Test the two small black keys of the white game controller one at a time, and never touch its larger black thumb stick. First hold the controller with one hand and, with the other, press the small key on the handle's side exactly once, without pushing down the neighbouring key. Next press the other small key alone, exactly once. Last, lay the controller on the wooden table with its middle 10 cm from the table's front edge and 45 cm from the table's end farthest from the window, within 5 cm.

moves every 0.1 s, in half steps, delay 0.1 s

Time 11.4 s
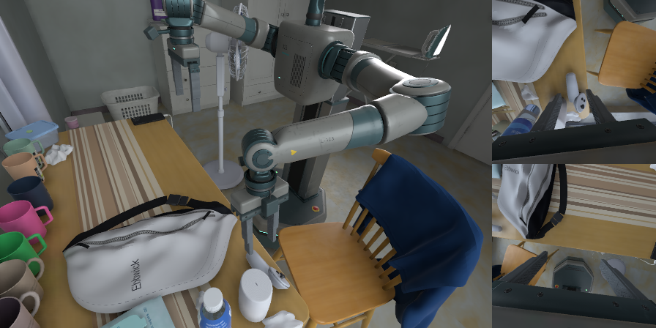C538 R458587430500600500446500584128e448531514 L517639335509599486585500553059e592552365

hold
L499498502
hold
hold
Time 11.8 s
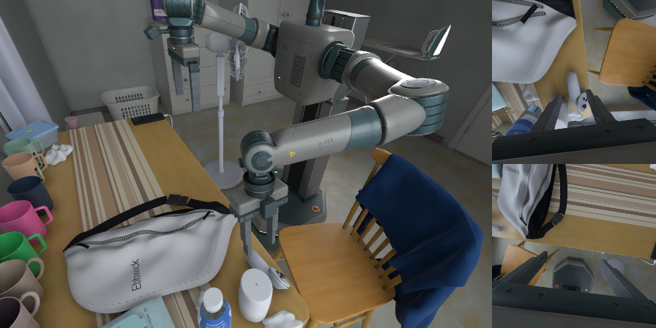C538 R458587430500600500446500584128e448531514 L517639335509599486585500553059e591552365

hold
hold
L502494505
hold
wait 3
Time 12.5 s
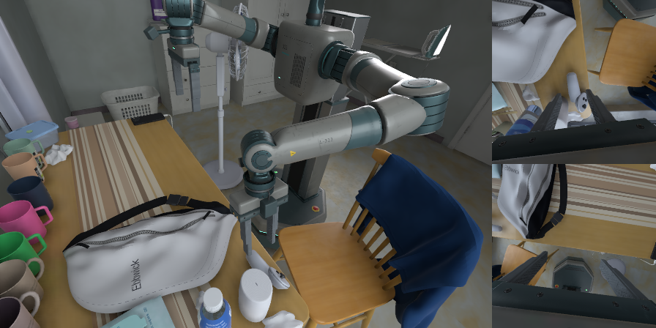C538 R458587430500600500446500584128e449531514 L517639335509599486585500553059e592552365

L503514499
L505536493
L507566488
L509584484
L510586487e478536499
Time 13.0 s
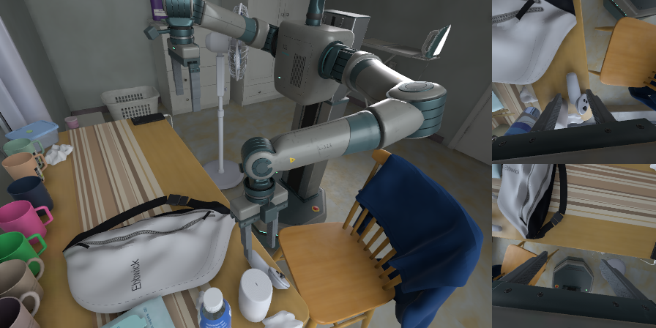C538 R458587430500600500446500584128e449531514 L518646333509599486585500553059e591556364

L508576491
L507554494
L505536498
L503518499
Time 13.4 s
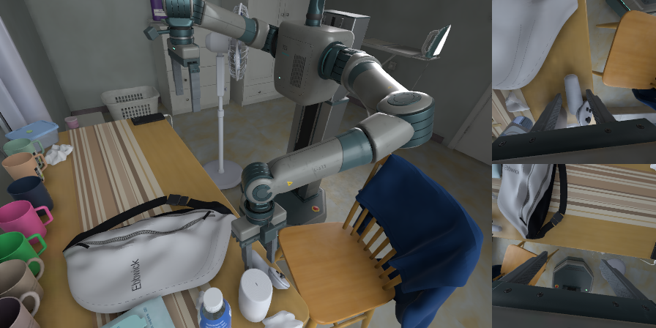C538 R458587430500600500446500584128e449531514 L519658331509599486585500553059e589560364

hold
hold
L499496502498500499460
L501496503498500499460
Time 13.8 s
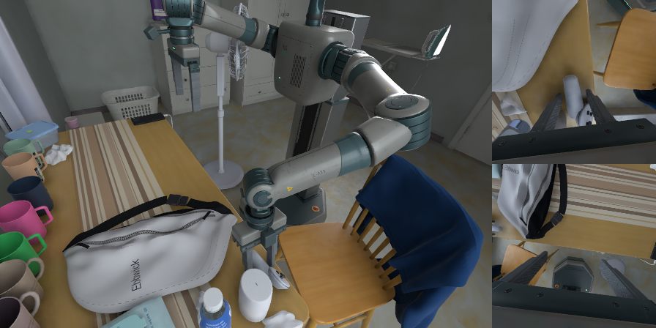C538 R458587430500600500446500584128e449531514 L519660331509599486585500553057e589561364

L501496503500500500460
L501496503500500500490
L501496503500500500490
L501496503500500500490
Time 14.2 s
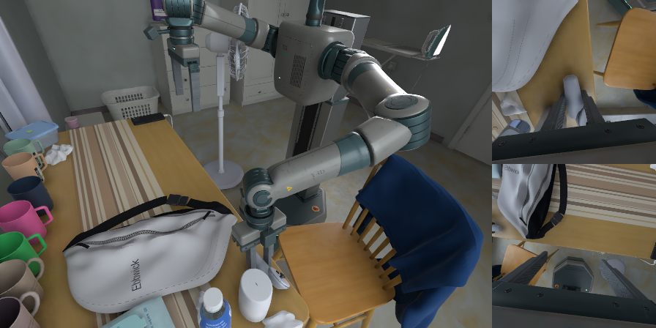C538 R458587430500600500446500584128e449531514 L519660331509599485585500553037e589561364

hold
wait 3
R499500506498500499460 L499480502
R497502507498500499460 L498460505
R495506511496500500460 L493424510
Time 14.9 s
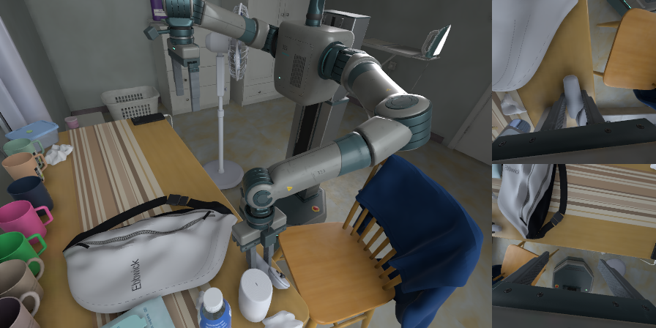C538 R458587430500600500446500584090e448531515 L519658331509599486585500553037e589560364

R492512514492500499460 L490396518500498500500
R487518519490502498460 L479378532501490498500e489450504
R483524523486502496460 L469378552503478497500e471446507
R480528526485502495460 L450396574507468494500e441450511
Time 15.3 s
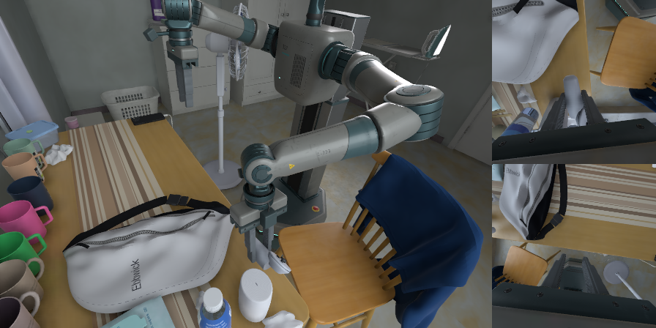C538 R456590432501600495447505584012e444533520 L516640335510599487582500557037e590552365

R477532527485502495500 L440422587508460492500
R476532529483502495500 L432448595510454493500
R476532529483502495500 L433466597510452493500
R476532529482502496500 L432478599511452494500e412492520
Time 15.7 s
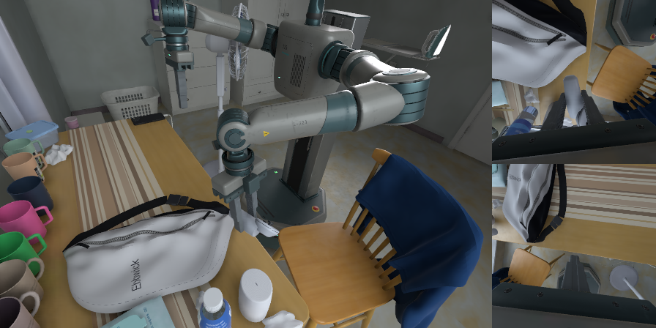C538 R452596437504599485448515584000e437539531 L505630350516599495565494575037e578547367

R479532528482502496500 L432482599511452494500e412496522
R479534528483502495500 L430486600511452494500e413500525
R478536525483502495500 L430488600511452494500e416502527
R479538523485502495500 L430494600513452495500e423506527
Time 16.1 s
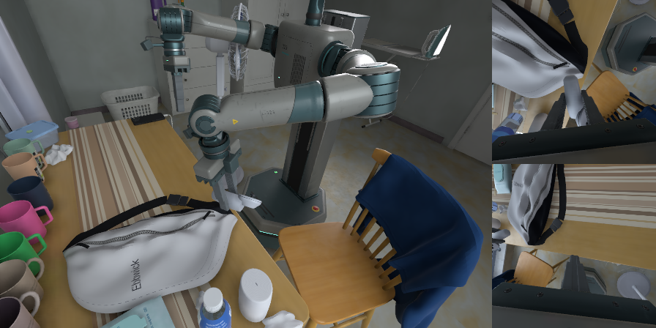C538 R448602441506597475449524583000e432545541 L493628366519598506542486590037e564546371

R482540521484502497500 L430496600514452498500e428512525
R483542519484502497500 L430502600516452498500e437516525
R486544516483502495500 L428504599516454498500e436518526
R489546510485502495500 L428508599516454498500e440520526
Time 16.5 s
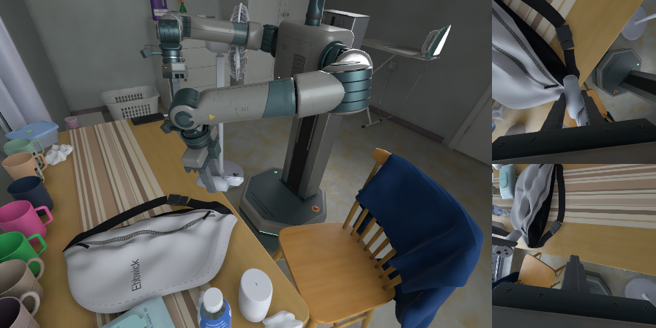C538 R444609443507594466451533581000e428553550 L481628382517597519515478596037e554548374

R493548506485500495500 L425510600517454501500e444526523
R497548497488500497500 L426514599519454502500e454530521
R504548491490500498500 L426516599519454502500e458532521
R509544484492502499500 L427520597521454503500e463536519
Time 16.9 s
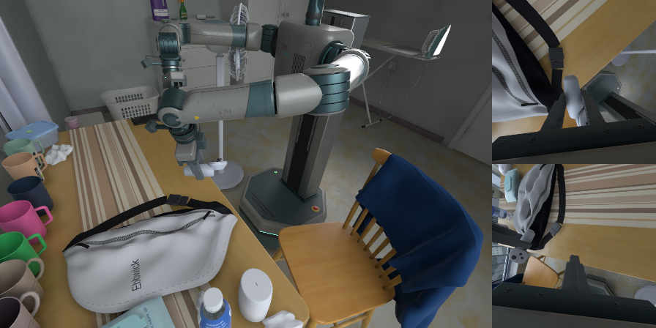C538 R444617443510591459452540578000e427560555 L469631399510594533489468594037e546552378

R511538481 L427522597520454504500e461534518
R513532480 L428524593520454504500e467538516
R513526480 L429524591520456504500e469536517
R512520483 L439520580517462505500
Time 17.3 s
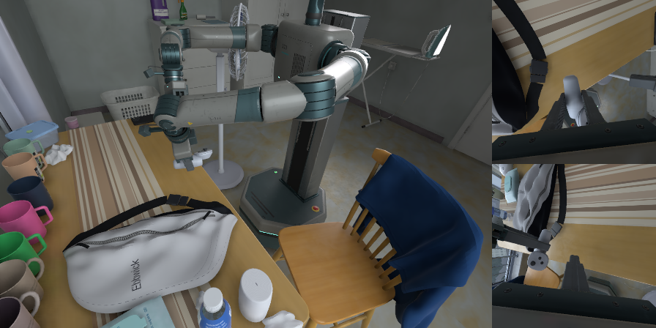C538 R445624440510590457453542578000e427564553 L456635414499590544466458584037e541557380

R511514485 L447516566515468505500
R508510491 L461512548511476505500
R507506494 L475508533507484503500
L487502519
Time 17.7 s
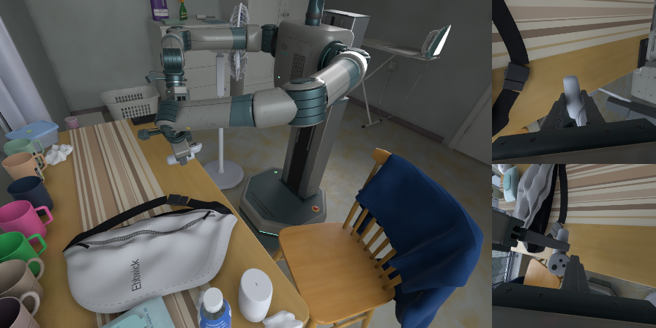C538 R446626437510590457453542578000e428565551 L448638423489586550455451575037e539560382

L496500509502496501500
L500498504
hold
hold
hold
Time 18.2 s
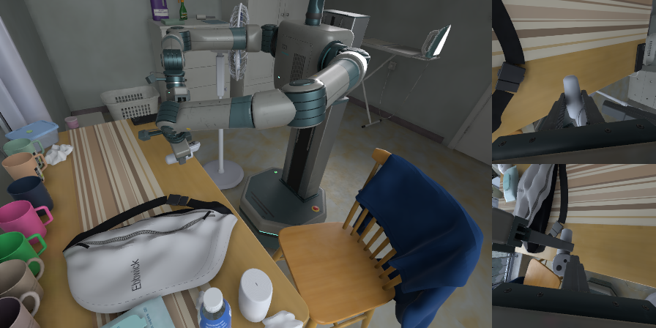C538 R447626437510590457453542577000e428566550 L447639424488586550453451573037e538561382

hold
R503496503 L503498499
hold
R503496503
hold
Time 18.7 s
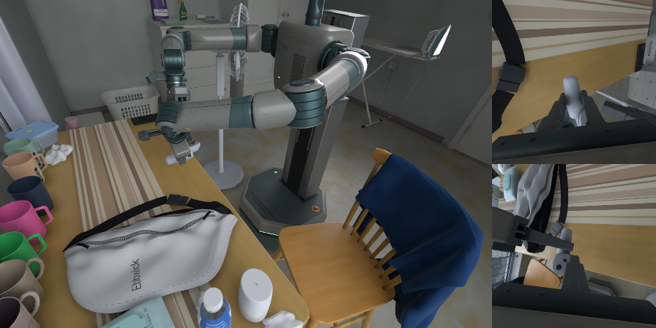C538 R447626437510590457453542577000e428565550 L448639424488586550453451573037e539561382

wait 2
R503500499
R506502496
R508504492
R508504491
